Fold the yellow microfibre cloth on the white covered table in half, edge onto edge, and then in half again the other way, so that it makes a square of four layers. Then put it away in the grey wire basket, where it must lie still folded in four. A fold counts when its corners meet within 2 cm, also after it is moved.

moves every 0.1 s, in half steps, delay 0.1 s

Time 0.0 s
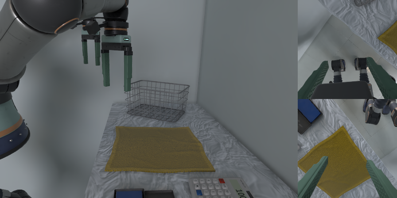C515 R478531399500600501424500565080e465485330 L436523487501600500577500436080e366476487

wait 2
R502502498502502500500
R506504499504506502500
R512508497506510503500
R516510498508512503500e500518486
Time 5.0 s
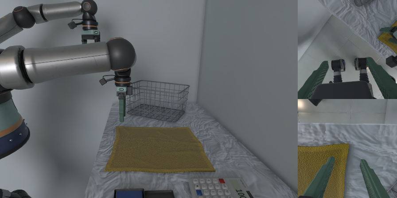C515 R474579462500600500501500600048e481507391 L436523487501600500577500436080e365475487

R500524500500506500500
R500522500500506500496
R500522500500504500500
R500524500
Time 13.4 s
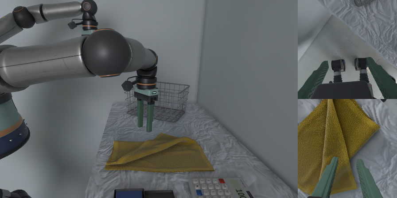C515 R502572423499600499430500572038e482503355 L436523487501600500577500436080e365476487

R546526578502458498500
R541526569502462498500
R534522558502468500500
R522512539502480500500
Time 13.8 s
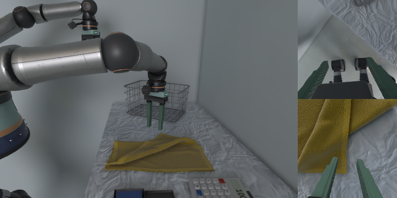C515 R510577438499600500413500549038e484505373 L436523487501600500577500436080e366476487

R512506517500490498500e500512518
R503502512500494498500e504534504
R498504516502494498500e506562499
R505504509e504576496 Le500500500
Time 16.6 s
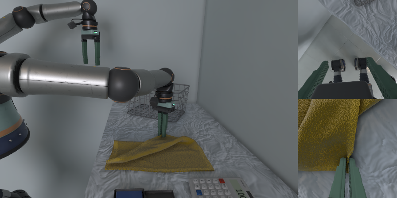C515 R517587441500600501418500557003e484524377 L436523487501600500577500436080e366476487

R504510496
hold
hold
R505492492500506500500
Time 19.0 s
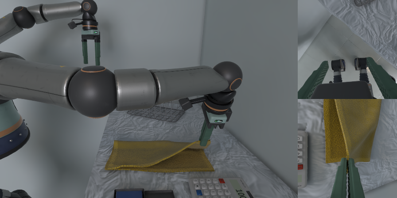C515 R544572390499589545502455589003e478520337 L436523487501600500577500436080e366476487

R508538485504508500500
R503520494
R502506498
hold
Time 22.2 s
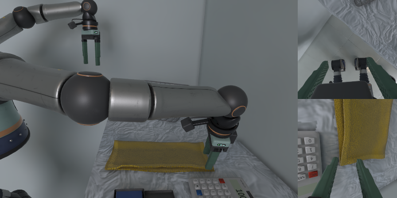C515 R545577384503588547508453588038e476520333 L436523487501600500577500436080e366476487

R466462498487518505500
R451472509481528510500
R436476515477538511500
R426478518472542513500
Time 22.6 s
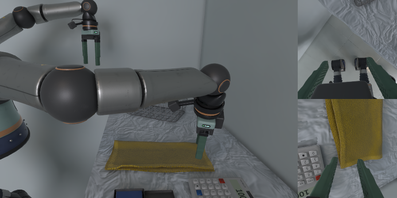C515 R535570385506594534528466589041e471517326 L436523487500600500577500436080e366476487

R419476519470544513500
R417476521470546515504
R415480521470546515500
R415484521472546513500
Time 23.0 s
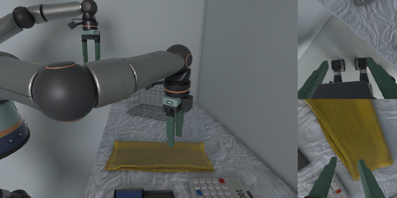C515 R517564389504599511559489580045e472517327 L436523487500600500577500436080e366476487

R413494520483548508500
R413506522494548499504
R409520522501550494500
R411530522503550492500
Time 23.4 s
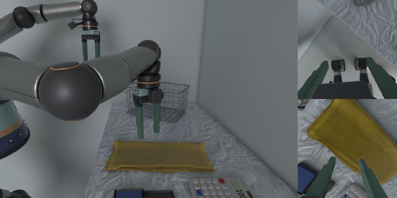C515 R498565394506600501584494554049e472516326 L436523487501600500577500436080e366476487

R411532522505548491500
R413532522507548491503
R419528519507544493500
R432524516505538494500
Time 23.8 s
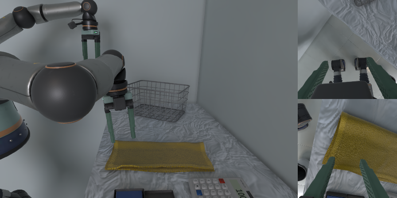C515 R479572398514599502597486522052e471517326 L436523487501600500577500436080e366476487

R450518513503528494500
R469512507502518496500
R483506504502510498500
hold
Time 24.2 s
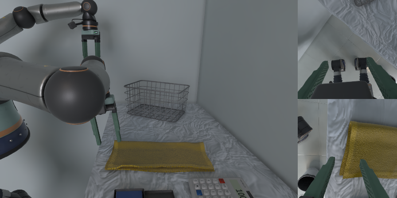C515 R471575400518598502598482506052e474518329 L436523487501600500577500436080e366476487

R500500500
hold
hold
hold
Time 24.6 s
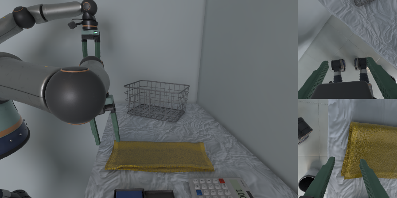C515 R471575400518598502598482506052e474518329 L436523487501600500577500436080e366476487

hold
R502500498
hold
hold
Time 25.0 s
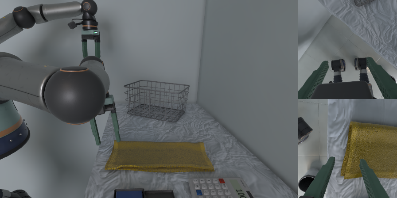C515 R471575400518598502598482506052e473518329 L436523487501600500577500436080e366476487

hold
R502518496500508500500
R503534490500516500500
R503540488500516500500
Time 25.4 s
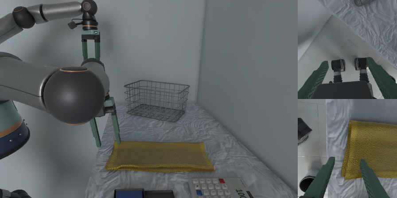C515 R472579399518598500598482500052e473519328 L436523487501600500577500436080e366476487

R505540491500514500500
R503534494500510500500
R502528498500504500492
R504518500
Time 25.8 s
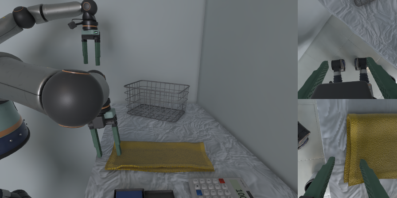C515 R473586398518598499598482493052e473520328 L436523487501600500577500436080e366476487

R508506501500500500484
R512504499
R510504499500500500491
R512504499
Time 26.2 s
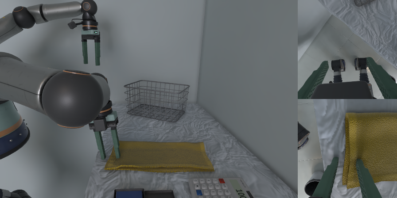C515 R474587398517599499598483493028e473520328 L436523487501600500577500436080e366476487

R512504499500500500490
R512504499
R510504499500498500490
R510504499
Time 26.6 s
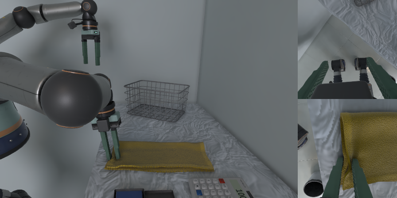C515 R477587398518598499598482494010e472519328 L436523487501600500577500436080e366476487

R508506499500500500495
R508506499500500500495
hold
R504506498
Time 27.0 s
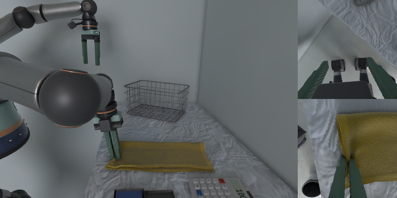C515 R478587398518598499598482494007e472519327 L436523487501600500577500436080e366476487

hold
hold
hold
R506490499
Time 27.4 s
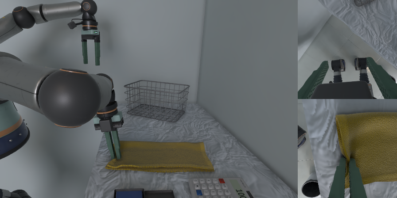C515 R478587397518598499598482494007e472519327 L436523487501600500577500436080e366476487

R510472499
R514452502502500502500
R516434500
R518426500
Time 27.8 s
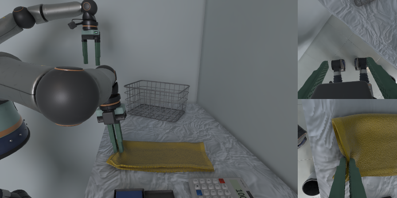C515 R481577397517599500598483494006e471517326 L436523487501600500577500436080e366476487

R520424500
R520424502
R518426500
R516428500
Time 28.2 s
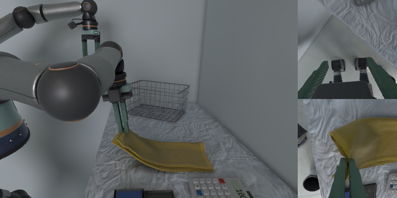C515 R485561397516599500598484494006e472517327 L436523487501600500577500436080e366476487

R516432500
R514446502
R510462501
R504480500
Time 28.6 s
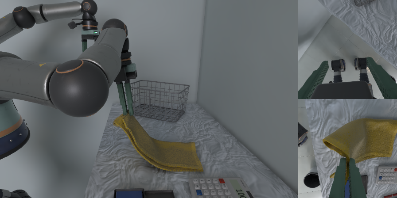C515 R488548398516599500598484494006e475516331 L436523487501600500577500436080e366476487

hold
hold
hold
hold
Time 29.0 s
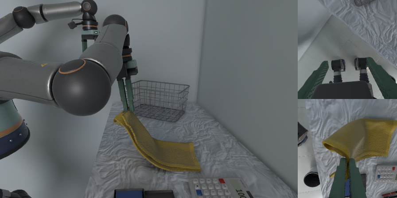C515 R488548398516599500598484494006e475516332 L436523487501600500577500436080e366476487

hold
hold
R518506500500500502500
R536514500501500506500
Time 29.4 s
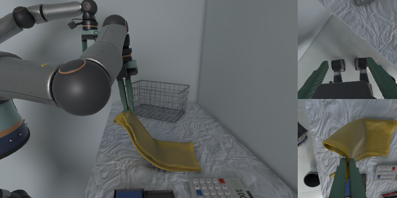C515 R489548398516599500599484494006e475516332 L436523487501600500577500436080e366476487

R552522500501498508500
R564528499499498508500
R570530502499498508500
R572532502499498510500
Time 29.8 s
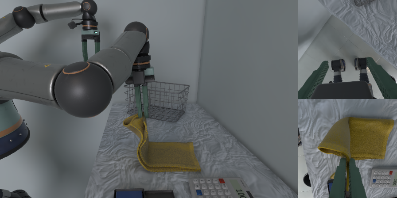C515 R502554398509600500599491495006e476518334 L436523487501600500577500436080e366476487

R568534500499498510500
R564536501501498512500e515506528
R562536501501498512500e515504532
R558538501501496512500
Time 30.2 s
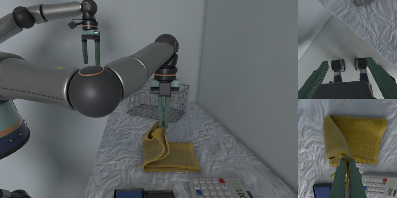C515 R517562398499600500600501496006e479519340 L436523487501600500577500436080e365476487

R556540502500496514500
R554540502500498514500
R546538501501500510500
R536538500501500506500
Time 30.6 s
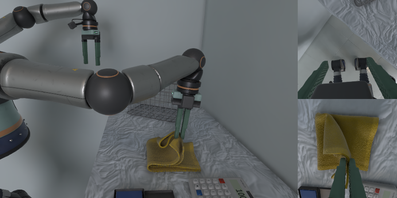C515 R528571398489599500599511498006e483522351 L436523487501600500577500436080e365476487

R528538499502498504500
R522538500502500502500
R516536500502500502500
R512528499
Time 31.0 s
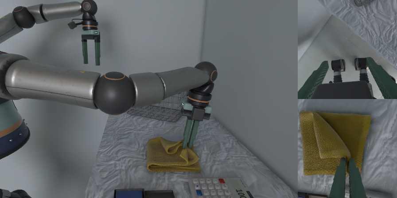C515 R533579398486599502599514499006e484525356 L436523487501600500577500436080e365476487

R508516501
hold
hold
hold
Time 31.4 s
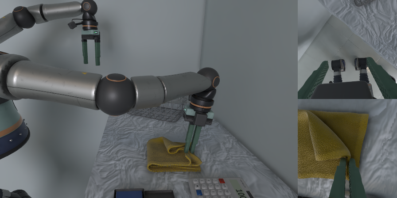C515 R534581398486599502599514499006e484525357 L436523487501600500577500436080e366476487

R500500498500500500540
hold
R500500500
hold
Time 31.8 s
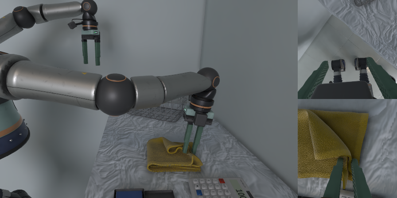C515 R535581398486599502599514499026e484525357 L436523487501600500577500436080e366476487

hold
hold
hold
hold
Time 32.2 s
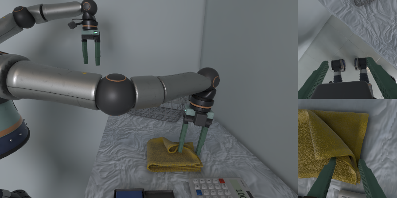C515 R535581398486599502599514499046e484525357 L436523487501600500577500436080e366476487

hold
hold
R502480500
R506460499500500500503
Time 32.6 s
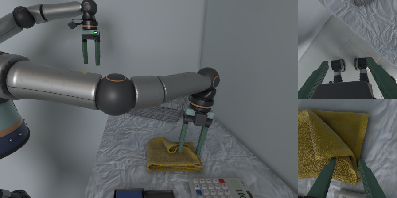C515 R535579398486599502599514499046e484525358 L436523487501600500577500436080e366476487

R504452496500496500500
R501458494500490498500
R499472492502474496500
R497486490503460494500
